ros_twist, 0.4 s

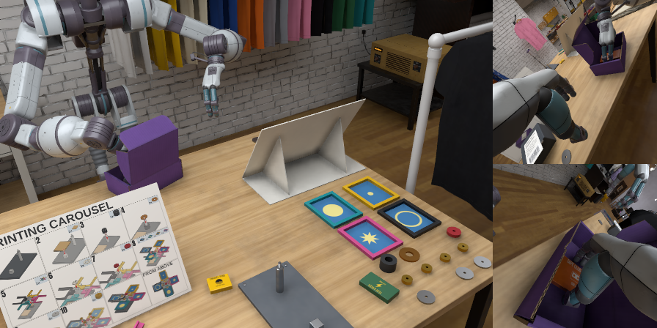R 709 -81 27, 20 5 -98, -28 96 0, 84, tips 22 3 153, 30 107 155, 6 108 155. L 599 278 167, 13 0 -99, -82 57 -10, 85, tips 22 -6 154, 30 -111 154, 6 -111 154. Base. Camera 2092 -444 907, -74 43 -52, 52 85 -4

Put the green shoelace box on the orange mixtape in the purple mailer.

right_twist: {linear: {x: 0.000, y: 0.000, z: 0.009}, angular: {x: 0.00, y: 0.00, z: 0.00}}
right_gripper: {position: 0.083}
right_thumb: {thumb_x: 0.000, thumb_y: 0.010, thumb_z: 0.000}
right_index: {index_x: 0.000, index_y: 0.000, index_z: 0.000}
right_middle: {middle_x: 0.000, middle_y: 0.000, middle_z: 0.000}
left_twist: {linear: {x: 0.000, y: 0.000, z: 0.000}, angular: {x: 0.00, y: 0.00, z: 0.00}}
left_gripper: {position: 0.085}
left_thumb: {thumb_x: 0.000, thumb_y: 0.000, thumb_z: 0.000}
left_index: {index_x: 0.000, index_y: 0.000, index_z: 0.000}
left_middle: {middle_x: 0.000, middle_y: 0.000, middle_z: 0.000}
cmd_vel: {linear: {x: 0.000, y: 0.000}, angular: {z: 0.000}}
